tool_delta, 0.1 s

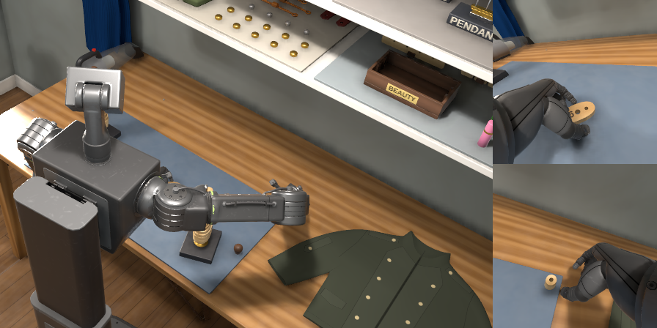R 317 1507 1372, -25 93 28, 75 0 66, 25, tips 13 14 104, 13 65 105, 6 37 62, -9 34 56, -18 33 50. L -95 1576 1475, 50 87 4, 9 0 -100, 29, tips 13 -10 104, 13 -68 105, 5 -36 62, -8 -34 56, -17 -32 50. Base. Camera 1596, 8 70 71, 99 -11 0

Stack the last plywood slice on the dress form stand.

R500500500t500500500i500500500m500500500r500500500l501500499 L499500501500500500494t500494500i500505500m500500499r500500500l499500499 B500500500
